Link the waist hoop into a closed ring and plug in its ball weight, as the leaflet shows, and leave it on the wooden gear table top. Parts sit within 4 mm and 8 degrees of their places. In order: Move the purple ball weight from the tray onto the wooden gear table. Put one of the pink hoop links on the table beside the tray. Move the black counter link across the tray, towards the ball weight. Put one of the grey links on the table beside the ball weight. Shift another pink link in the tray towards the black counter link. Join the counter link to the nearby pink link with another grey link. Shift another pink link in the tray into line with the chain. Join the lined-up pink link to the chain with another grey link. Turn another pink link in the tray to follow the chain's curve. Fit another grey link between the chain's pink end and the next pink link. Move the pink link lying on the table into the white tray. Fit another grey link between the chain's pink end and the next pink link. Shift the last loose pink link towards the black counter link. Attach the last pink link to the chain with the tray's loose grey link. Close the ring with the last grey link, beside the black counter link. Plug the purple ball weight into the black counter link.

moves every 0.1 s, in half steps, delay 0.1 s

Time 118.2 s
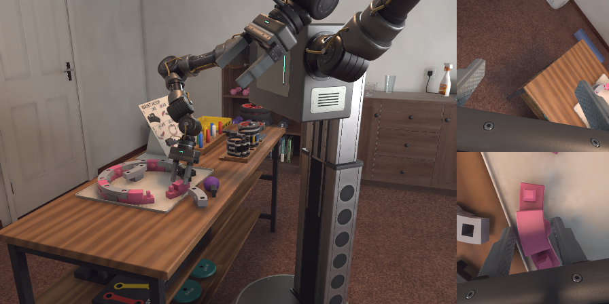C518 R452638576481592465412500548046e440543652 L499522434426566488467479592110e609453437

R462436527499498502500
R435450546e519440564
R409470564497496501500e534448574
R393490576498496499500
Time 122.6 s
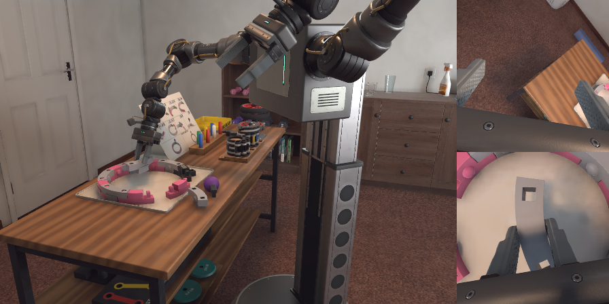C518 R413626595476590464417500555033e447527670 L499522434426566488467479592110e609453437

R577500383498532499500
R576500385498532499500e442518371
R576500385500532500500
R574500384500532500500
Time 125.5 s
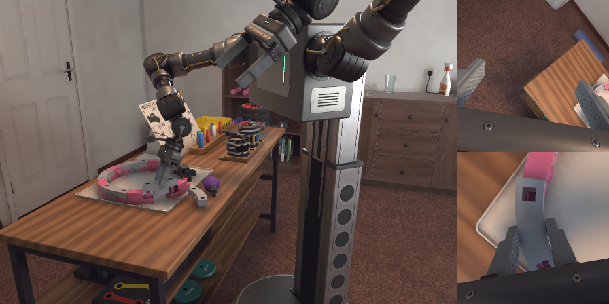C518 R436633561463590478449500586033e431539623 L499522434426566488467479592110e609453437

R501508498e500502496
R500510500e501504498
R500512500e502508501
R502512501e503512502
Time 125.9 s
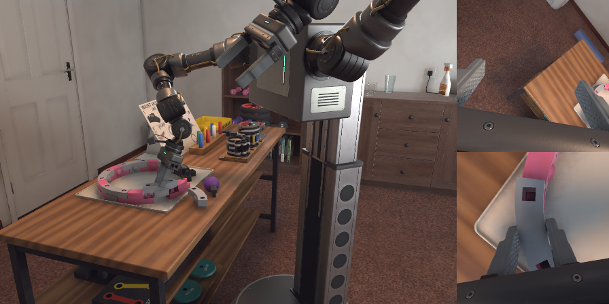C518 R436635561463590478449500586033e431539623 L499522434426566488467479592110e609453437

R500512500e502508501
R500512500500502500500
R500512500
R501512498
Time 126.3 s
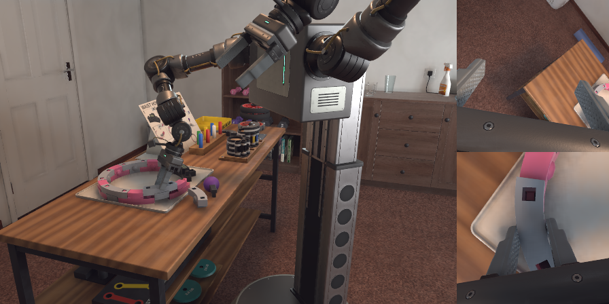C518 R436638561463590478450500587033e432541623 L499522434426566488467479592110e609453437

R500512500
R500510500
hold
R500502500500500500513
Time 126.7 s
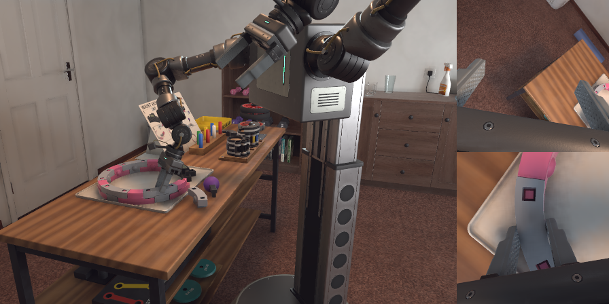C518 R436640561463590478450500587033e432543623 L499522434426566488467479592110e609453437

hold
hold
hold
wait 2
R502486501
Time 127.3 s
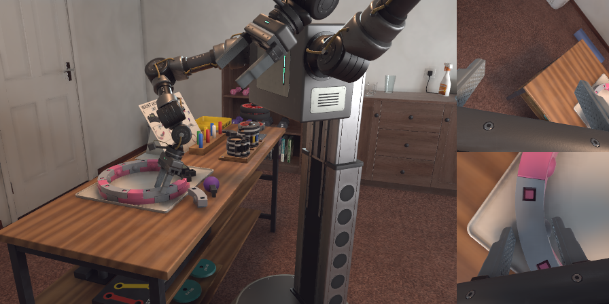C518 R436640561463590478450500587046e432543623 L499522434426566488467479592110e609453437

R503470499500498500500
R512450495500484500500
R527442492500468500500
R548452488501444498500
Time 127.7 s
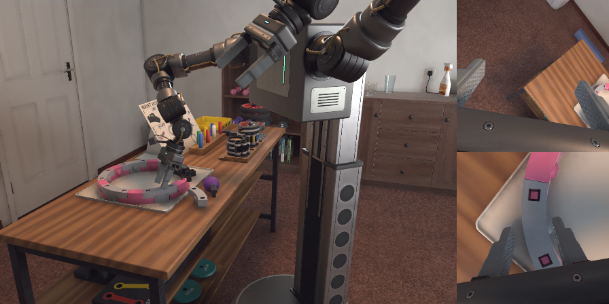C518 R438633560464590476445500583046e431540623 L499522434426566488467479592110e609453437

R566474484502424497500
R579490482504406497500e507498545
R584498481504400497500e506504531
R589500481503398499500e504504509
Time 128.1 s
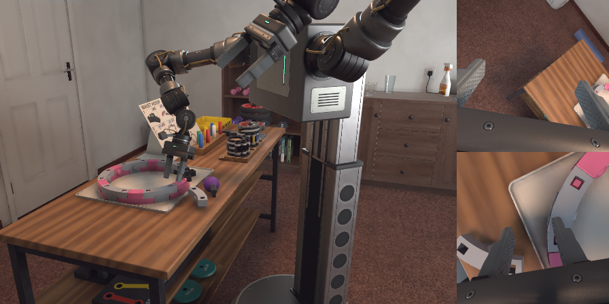C518 R451628557481591463411500545046e432536630 L499522434426566488467479592110e609453437

R588502483503400499500e499500490
R584500485503404499500
R573498488503414499500
R552500493503438499500
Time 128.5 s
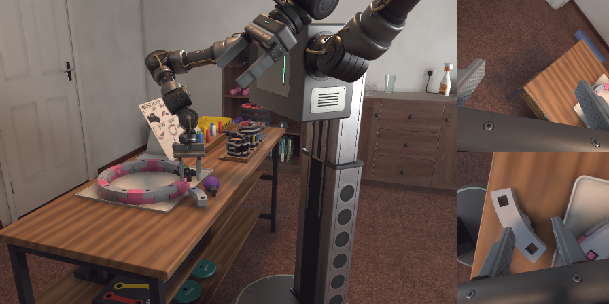C518 R467628554507592462402500482046e431536629 L499522434426566488467479592110e609453437

R534500496501460498500
R517500498500480500500
hold
hold
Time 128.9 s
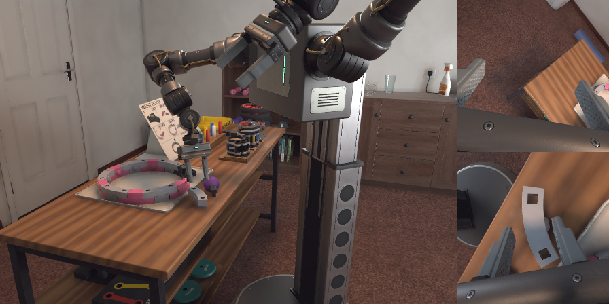C518 R473628554516592465409500458046e431536624 L499522434426566488467479592110e609453437

hold
R500512500
R500524500
R500544500
R500554500
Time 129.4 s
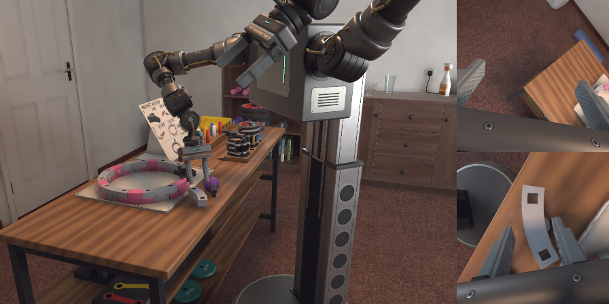C518 R473630554516592465409500458046e431538624 L499522434426566488467479592110e609453437

R499554502
R499538502
R500520500
R500508500
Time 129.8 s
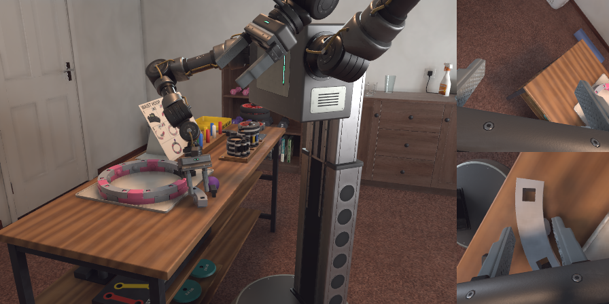C518 R473640554516592465409500458046e433545625 L499522434426566488467479592110e609453437

hold
hold
hold
R500500500501500498460
R500500500501500498460
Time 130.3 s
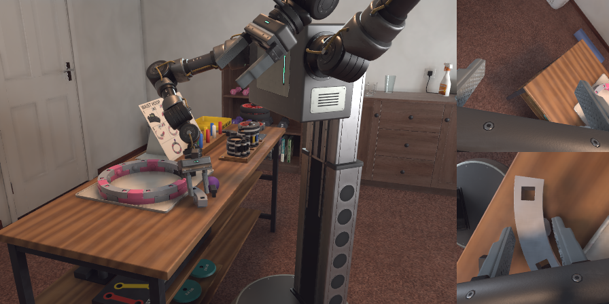C518 R473641554516592465409500458046e433546625 L499522434426566488467479592110e609453437

R500500500500500500460
R500500500500500500463
hold
R500500500500500500500
hold
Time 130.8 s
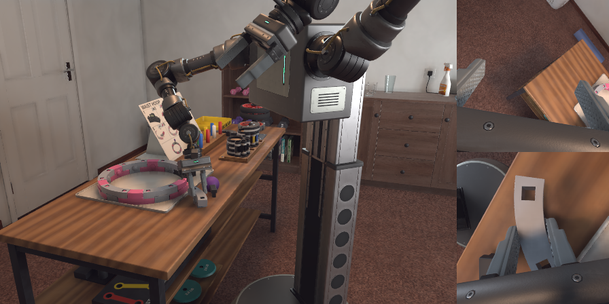C518 R473641554516592465409500458033e433546625 L499522434426566488467479592110e609453437

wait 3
R502486501e495484497
R502468501
R500444500
R499430502
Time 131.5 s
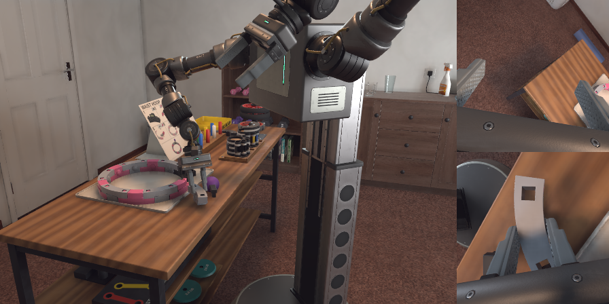C518 R473637554516592465409500458033e433544624 L499522434426566488467479592110e609453437

R499436518500504500500
R501456539500512500500
R498480572500522500500
R496494601500528500500e527494616
